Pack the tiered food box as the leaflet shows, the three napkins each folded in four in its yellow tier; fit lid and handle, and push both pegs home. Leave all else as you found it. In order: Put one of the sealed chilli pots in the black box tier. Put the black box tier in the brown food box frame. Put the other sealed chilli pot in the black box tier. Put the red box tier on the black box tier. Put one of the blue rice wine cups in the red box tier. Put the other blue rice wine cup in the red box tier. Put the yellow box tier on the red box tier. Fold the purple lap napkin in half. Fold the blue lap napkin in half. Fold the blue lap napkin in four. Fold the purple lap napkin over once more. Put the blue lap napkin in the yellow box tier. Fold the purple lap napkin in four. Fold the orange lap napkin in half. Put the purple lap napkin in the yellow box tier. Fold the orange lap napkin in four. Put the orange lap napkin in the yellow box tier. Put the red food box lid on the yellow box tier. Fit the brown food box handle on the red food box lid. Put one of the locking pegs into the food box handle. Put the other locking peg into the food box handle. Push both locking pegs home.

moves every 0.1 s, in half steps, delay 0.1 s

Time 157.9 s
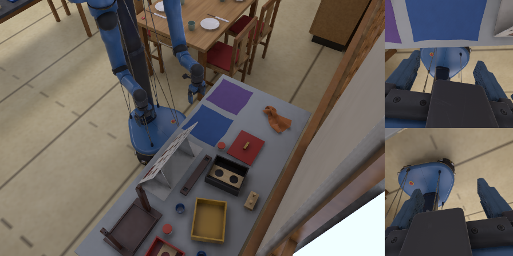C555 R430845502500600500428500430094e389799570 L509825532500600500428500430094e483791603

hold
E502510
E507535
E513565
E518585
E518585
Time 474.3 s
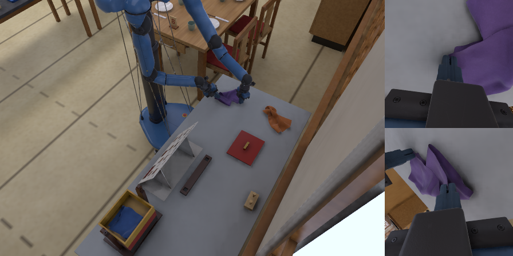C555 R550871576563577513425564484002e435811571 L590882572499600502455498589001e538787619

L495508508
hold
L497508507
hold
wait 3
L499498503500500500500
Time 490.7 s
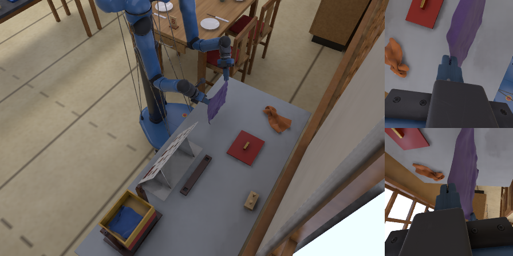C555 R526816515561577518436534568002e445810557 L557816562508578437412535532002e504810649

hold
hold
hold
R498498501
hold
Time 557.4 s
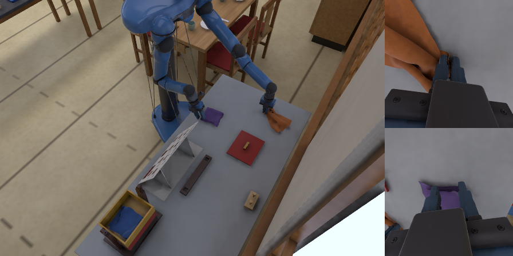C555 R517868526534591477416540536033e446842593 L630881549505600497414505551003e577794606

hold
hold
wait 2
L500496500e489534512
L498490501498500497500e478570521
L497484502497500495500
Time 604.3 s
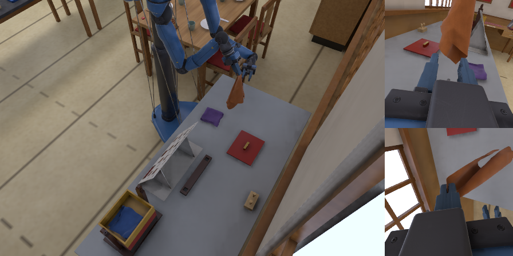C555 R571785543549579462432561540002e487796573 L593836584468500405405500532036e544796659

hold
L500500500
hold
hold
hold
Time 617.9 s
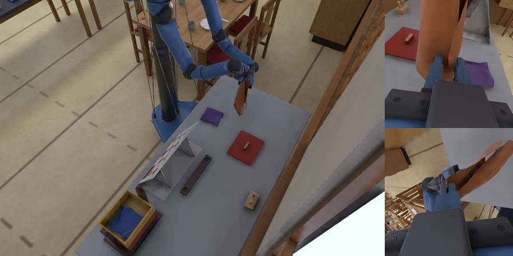C555 R584792543546579541448561440002e499788553 L580838550455524414411500546023e547793646

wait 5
L500500500500500500490
L500500500500500500490
L499500498500500500490
hold
hold
hold
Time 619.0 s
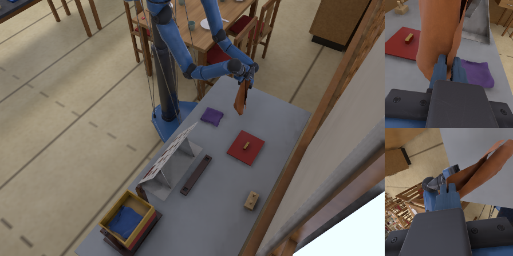C555 R584792543546579541448561440002e499788553 L579838550455524414411500546013e547793646

L500498500500500500496
hold
L499500498500500500496
hold
L500500500500500500495
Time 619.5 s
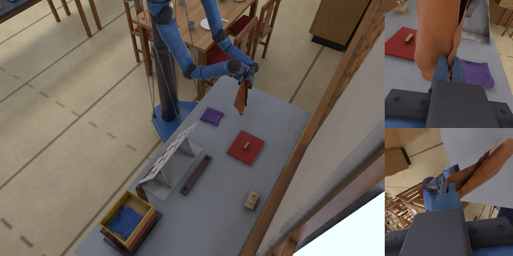C555 R584792543546579541448561440002e499788553 L579838550455524414411500546010e548793645

L498498501500500500495
hold
L499500498
hold
L500500500
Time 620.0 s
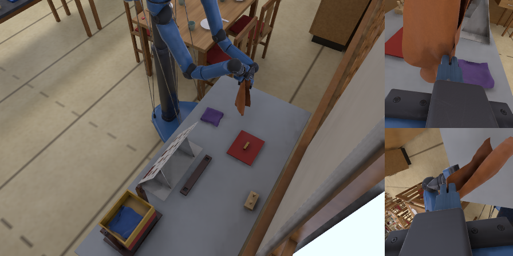C555 R584792543546579541448561440002e499788553 L579838549455524414411500546002e548793645

hold
hold
hold
hold
hold
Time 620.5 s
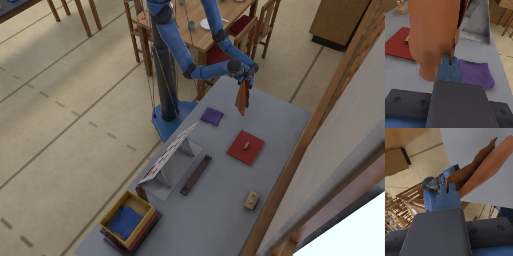C555 R584792543546579541448561440002e499788553 L579838550455524414411500546002e548793645

hold
hold
hold
hold
hold
hold
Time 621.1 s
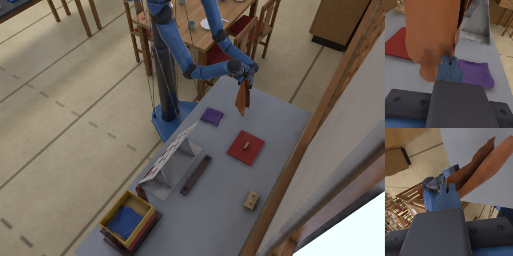C555 R584792543546579541448561440002e499788553 L579838550455524414411500546002e548793645

hold
hold
hold
hold
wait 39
R498500501500504500500 L503500508502500499500
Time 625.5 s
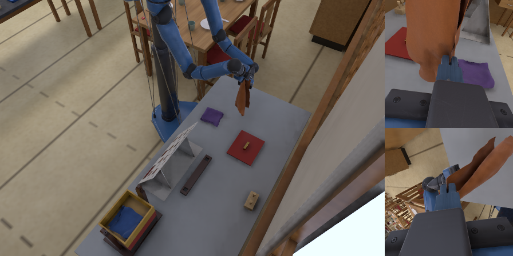C555 R584792543546579541448561440002e499788553 L579838550455524414411500546002e548793645

R498502501501508502500 L507500515504498495500
R498504504502512503500 L510500522507498493500
R497506507502516503500 L512502530511498491500
R495508508503518505500 L514502534511498488500
R495510508503520505500 L517500534511496488500
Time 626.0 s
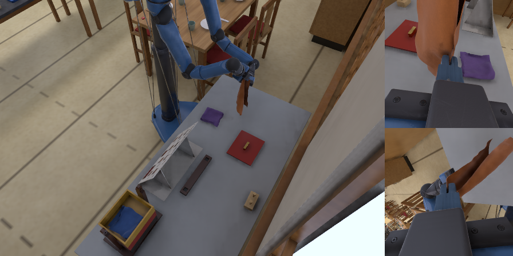C555 R584794544548579537441561447002e497789555 L582839555458533415411503545002e545794649

R497508507505520504500 L518500536511496488500
R496510505505520504500 L518498536513498487500
R496508505503522505500 L517498534514498489500
R497508507503522505500 L517496534514496489500
R495510508503522505500 L517494534511496488500
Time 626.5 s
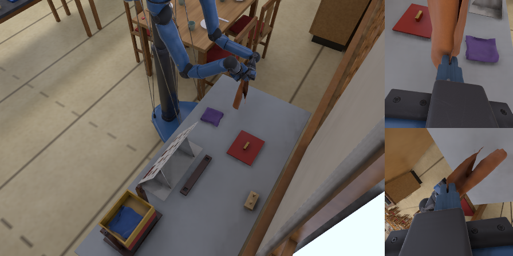C555 R583796545551580530429560463002e494792559 L587839565466548419410508543002e541796654

R494508506503522505500 L517490534511498488500
R497508507506520506500 L516490533513498487500
R497508507506520506500 L517490530513498487500
R496510505503522505500 L517488530513498487500
R496510505503522505500 L517486530513496487500
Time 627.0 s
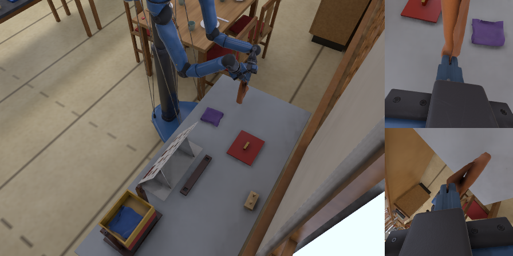C555 R582799547553582523420557481002e491793562 L592836574474561425411515542002e537797657

R497508507503522505500 L516484528511496488500
R495508508503520505500 L516482528512498490500
R495508508503520505500 L514482526514498489500
R497510507504522507500 L515482524513498487500
R496510505504522507500 L514480522513498487500
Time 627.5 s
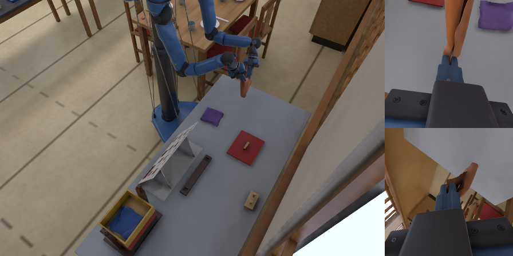C555 R581802549552584514415552502002e488795566 L597831582486573433412521542002e535798659

R496508505505522504500 L512478523513496487500
R497508507505520504500 L511478521511496488500
R497508507503520505500 L510476520511498488500
R494508506503522505500 L512476519513498487500
R494508506503522505500 L511476517513496487500
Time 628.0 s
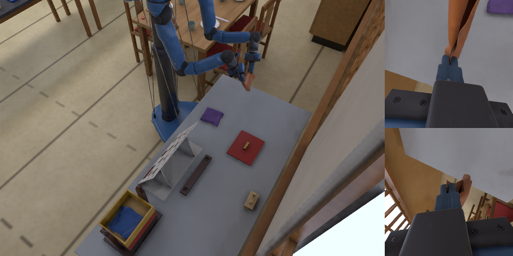C555 R580804550551586508415549520002e486795567 L600825588496580441413526542002e534798659

R496510505503522505500 L510474515514496489500
R497510507504520507500 L510474515514498489500
R497508507504520507500 L509472513513498487500
R496508505503522505500 L506472510511498488500
R497508507505522504500 L506472510511496488500
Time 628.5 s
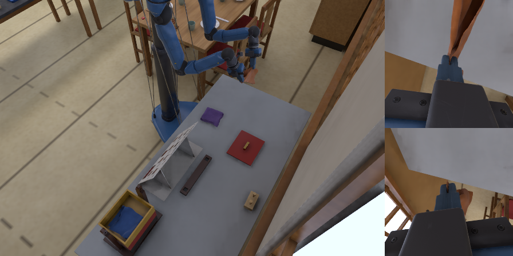C555 R579807552547588501418543538002e486796569 L603818592508587451415532543002e535798658

R497508507505520504500 L507472507513496487500
R496508505503520505500 L504472507512498490500
R496506505503518505500 L504474507511498491500
R498504504502514503500 L503482505509498492500
R498504504501510502500 L502488503506498494500
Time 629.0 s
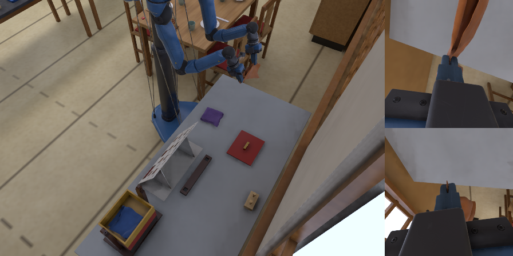C555 R579809554543590496425538555002e486796571 L605811594518590461418536544002e536797656

R498502501501506502500 L501492502502500496500
hold
R500500500
hold
hold
hold
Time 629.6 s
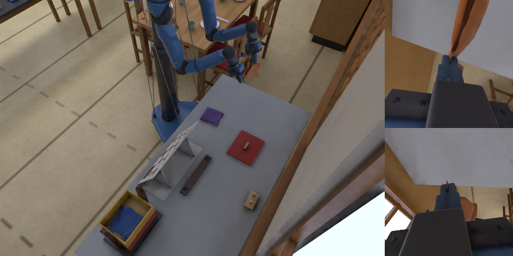C555 R579809554542591495427537557002e486796571 L605810594520591463418537545002e537797655

L501498502
R497498499 L502498503
R496498498 L502498503
R497498495 L503498505
R497498495 L504498507502498499500
R497498495 L504498507
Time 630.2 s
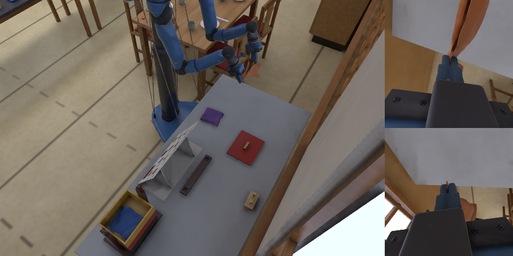C555 R578809553542591495427537557002e486796571 L606809595520591463418537545002e537797655

L503498505
R496500498
hold
hold
R499498498
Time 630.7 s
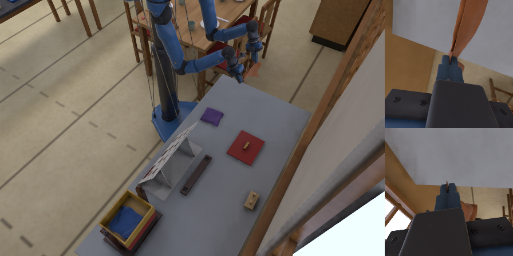C555 R578809553542591495427537557002e485796571 L606809596521591463418537544002e537797655

hold
hold
R499500498
hold
hold
L502498503500500500496
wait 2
L500498504502500499509
L502498506
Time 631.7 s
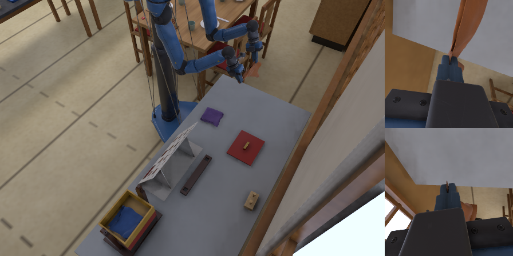C555 R578809553542591496427537557002e485796571 L606809596521591463418537544002e537797655

L502498506
hold
L502498503
L502498503
L499498503
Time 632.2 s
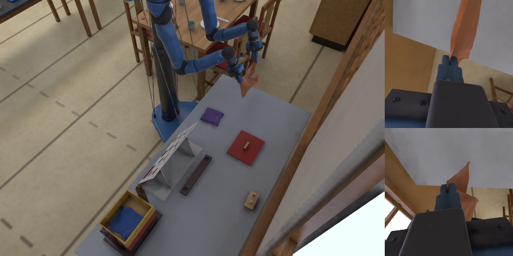C555 R577809553542591495427537557002e485796571 L607808597521591464418537545002e537797655

hold
L501498502
hold
hold
hold
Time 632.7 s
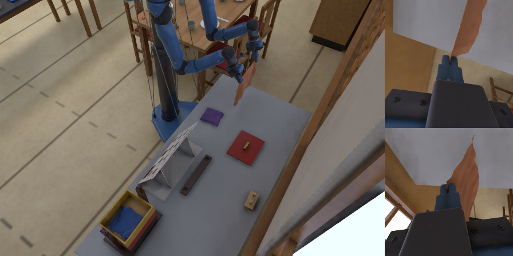C555 R577809553542591495427537557002e485796571 L607808597521591464418537545002e538797655

hold
hold
hold
hold
hold
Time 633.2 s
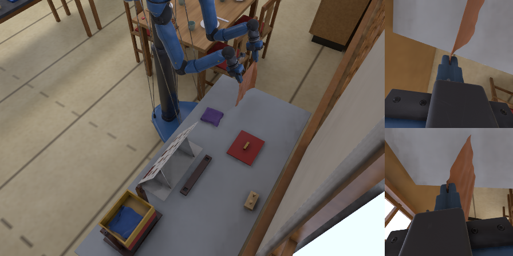C555 R577809553542591495427537557002e485796571 L607808597521591464418537545002e538797655

hold
hold
hold
hold
hold
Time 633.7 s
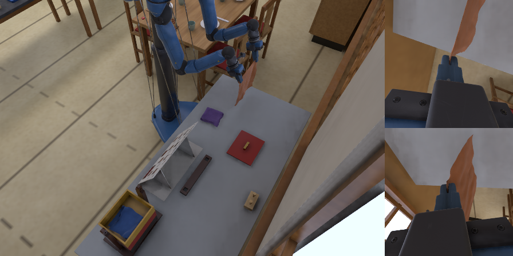C555 R577809553542591495427537557002e485796571 L607808597521591464418537545002e538797655

hold
hold
hold
hold
hold
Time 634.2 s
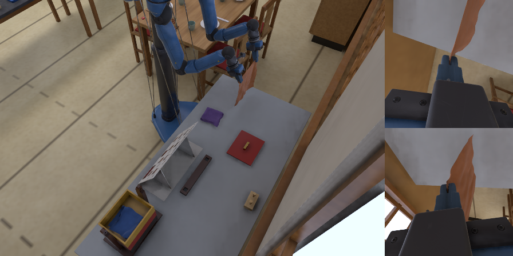C555 R577809553542591495427537557002e485796571 L607808597521591464418537545002e538797655

hold
hold
hold
hold
hold
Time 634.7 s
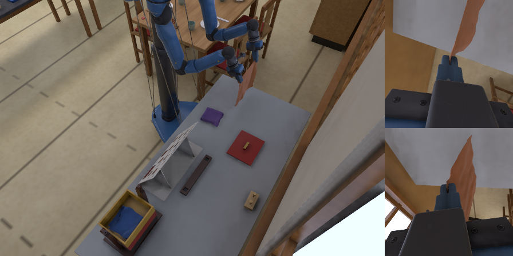C555 R577809553542591495427537557002e485796571 L607808597521591464418537545002e538797655

hold
hold
hold
hold
hold
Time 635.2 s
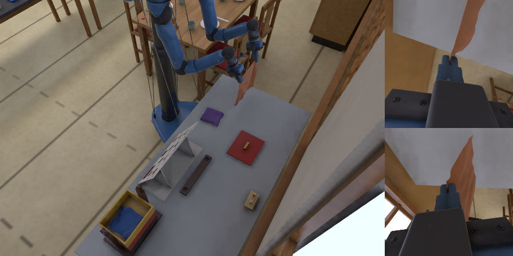C555 R577809553542591495427537557002e485796571 L607808597521591464418537545002e538797655

hold
hold
hold
hold
hold
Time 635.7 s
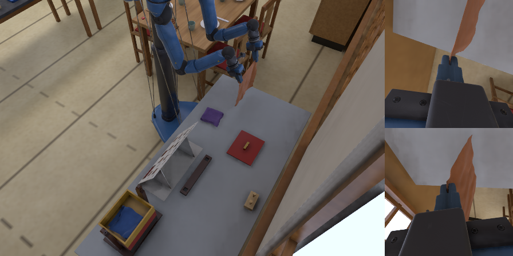C555 R577809553542591495427537557002e485796571 L607808597521591464418537545002e538797655

hold
hold
R500506500503500501500 L500504500501500502490
R502512499 L499512498500500504500
R502518499502500503500 L501518497500502504500
R502522499503498505500 L502522499502502503500
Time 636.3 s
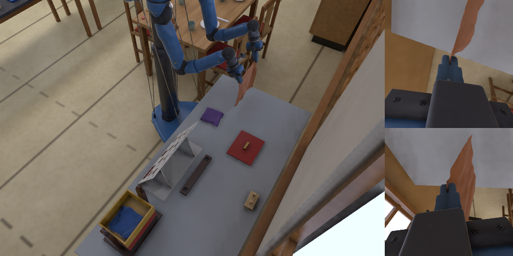C555 R578810553542591496427536558002e485796570 L607809597520591464418535545002e538797655

R504526500504498507500 L502526499503502505500
R503528501504500507500 L502528499504502507500
R498528501503500505500 L500530500504500507500
R495528503503498505500 L495530503503500505500
R490528506504498507500 L490528506503502505500
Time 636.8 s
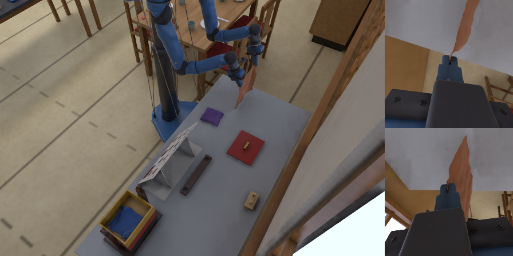C555 R578818552536593500424530558002e486796570 L608817597514593467417529547002e538797655

R485526510504498507500 L487526509503502505500
R484524512503498505500 L483524511503502505500
R484524512503500505500 L483524511503502505500
R483524511503500505500 L483524511504500507500
R483522511503498505500 L483524511503500505500
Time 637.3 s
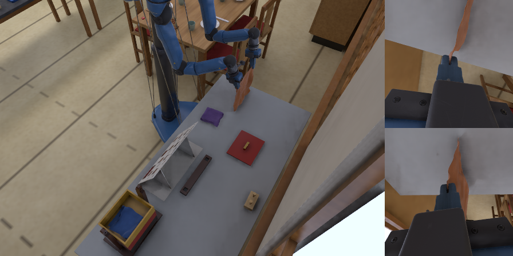C555 R574826555531595504422523558002e482797571 L604825599509595470416523549002e535798657

R483522511503498505500 L481522512503502505500
R480522510503500505500 L481522512503502505500
R480522513505500504500 L481522512503502505500
R480522513505498504500 L481522512503502505500
R480522513502498503500 L480520513503500505500
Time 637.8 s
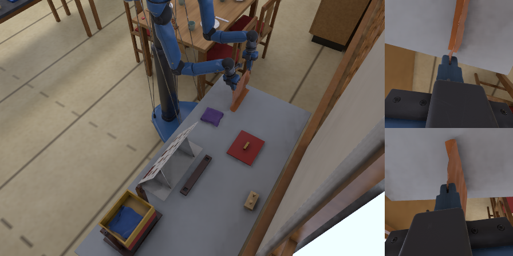C555 R570832558527596507421518558002e479797572 L599831602504596472416518551002e532798659

R480520513502498503500 L480520513502500503500
R480518513502500503500 L480518513502502503500
R480516513503500505500 L478518514502502503500
R478516514 L478516514502500503500
R476516515502498503500 L478516514502500503500
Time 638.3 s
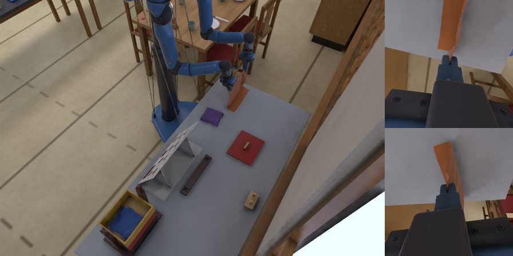C555 R564838562523597510419514557002e473798573 L593837606500597475416514552002e526799663

R476514515502498503500 L476514515503500505500
R478512514502500503500 L476514515
R476514515502500503500 L476514515502502503500
R476514515502498503500 L476514515502502503500
R476514515502498503500 L475514516502502503500
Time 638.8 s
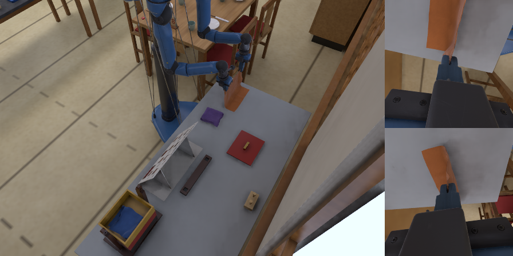C555 R557842566521597512418510557002e468799575 L587841611497597477416510553002e521799666

R476514515502500503500 L476514515502500503500
R476512515502500503500 L476512515502500503500
R476514515502500503500 L476512515
R478512514502500503500 L480512513502500503500
R481510512502498503500 L481512512
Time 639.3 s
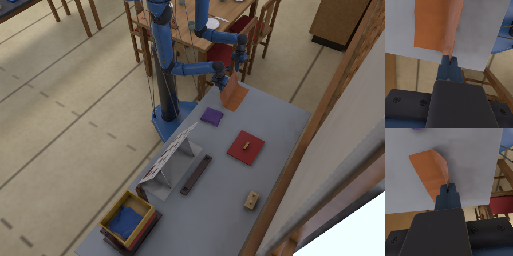C555 R552845570518597514418507557002e463799576 L581845615495597478416507554002e517799669

R485508510 L485508510501502502500
R490506506501500502500 L488506508501502502500
R495504503 L493504504
hold
hold
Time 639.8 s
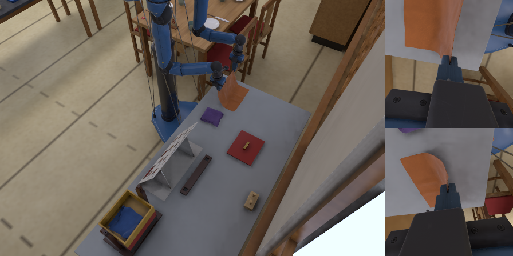C555 R548847573516598515417505556002e460799576 L577847617493598480416505554002e514799670

hold
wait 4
R502504499 L502504499
R503508498501500502500 L503508498501500502500
R505512497502500503500 L505514497502500503500
R508516495503498505500 L507518496503502505500
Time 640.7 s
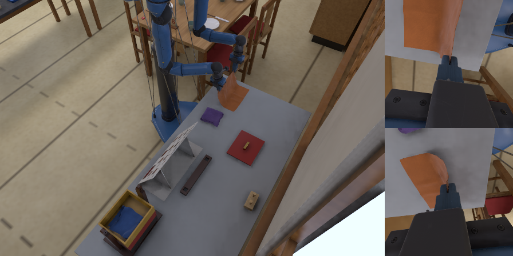C555 R549849572515598516417504556002e461799576 L578849616491598480416504554002e515799670

R512518492503498505500 L510518494503502505500
R512518492503498505500 L513518491502500503500
R515514490503500505500 L515516490502500503500
R519512488502500503500 L517512489502502503500
R520510487502498503500 L519510488502502503500
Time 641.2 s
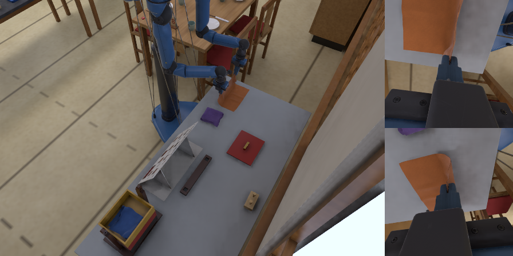C555 R552853570510598518417498555002e467799575 L581853614488598483417499555002e520799667

R519508488 L520510490502500503500
R520508487502500503500 L520510490504500502500
R519510488502500503500 L520508487504500502500
R519510488502500503500 L520508487502500503500
R519510488502500503500 L520510490502502503500
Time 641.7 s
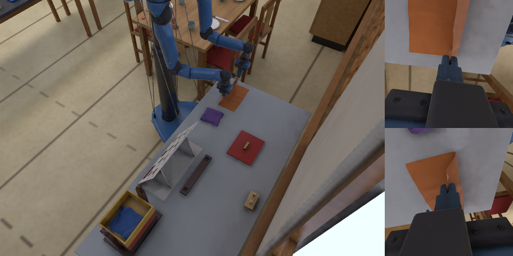C555 R557856567507598521416495554002e475798573 L587856611485598486417495556002e527799662

R520510490502498503500 L520512490502502503500
R520512490 L520512490502500503500
R519514488500500504500 L520512490502500503500
R519512488502500503500 L517512489
R517512489502498503500 L517514489502500503500
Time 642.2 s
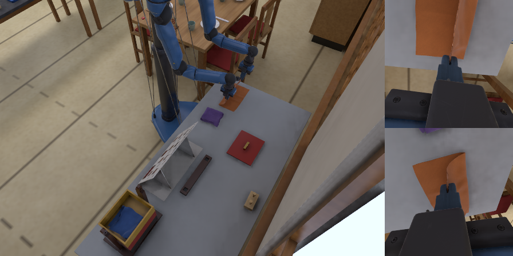C555 R563860563504597522416491554002e483797570 L592860608481597488418491556002e534798658

R517514489 L518514491502502503500
R517516489502500503500 L518514491502502503500
R515516490502500503500 L515516490
R515516490502500503500 L515516490502500503500
R515518490502500503500 L516518492
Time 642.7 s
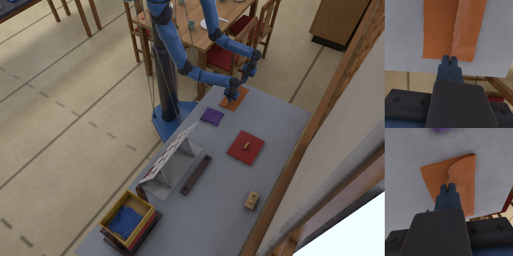C555 R568865560500597525416487553002e492794567 L597865605478597490419487557002e543796652

R516518492502498503500 L516518492502500503500
R515518493 L515518493502502503500
R513518491502500503500 L513518491502502503500
R512518492502500503500 L512520492502500503500
R512518492502498503500 L510520494502500503500
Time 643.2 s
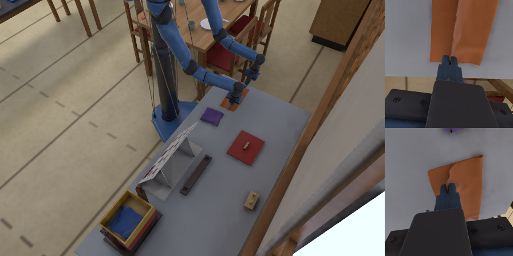C555 R572870558497596527416483552002e499791565 L601870603474596492420483557002e549793649

R508520495 L511518495
R507518496501500502500 L508518497501502502500
R505516497501500502500 L503518498
R502514499501500502500 L503514498503500501500
R502514499 L502514499
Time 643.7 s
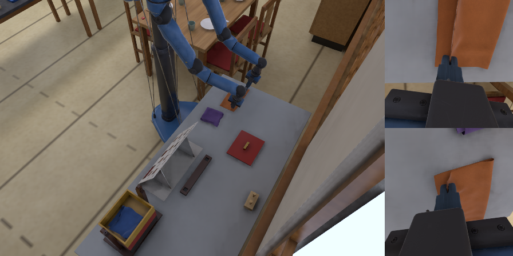C555 R574875557495596528416481551002e507786562 L603876601472596494420481557002e556790644

R499514498501500502500 L502512499501500502500
R502510499 L500512500
R502508499 L500510500
R500506500 L500506500
R500504500
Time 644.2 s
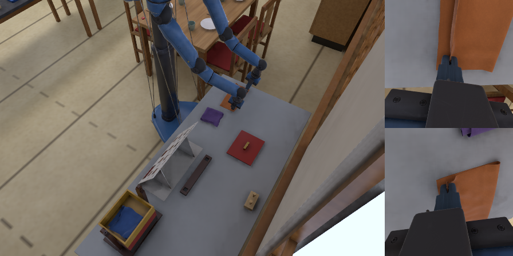C555 R574878556494596528416480551002e510784561 L603879601472596494421480557002e558788643

L500500500
hold
hold
R500500500500500500510 L500500500500500500510
R500498500498500501508 L500500500500500500507
R502498499497500499500 L502500499501500497500
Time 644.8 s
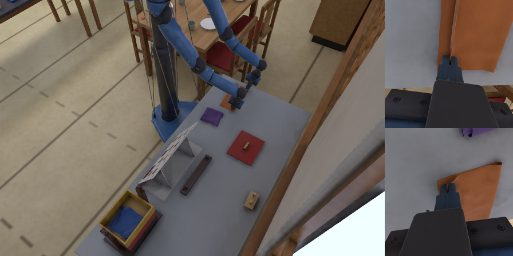C555 R574879556494596528416480551004e511783561 L603879601472596494421480557002e559788643

R503500498494500499505 L503498498500500496513
R505500497492500498500 L505498497500500493500
R508498495490500495510 L507498496501498490518
R510498494488502493500 L508500495501498487500
R510498494488502496507 L510500494500498486513
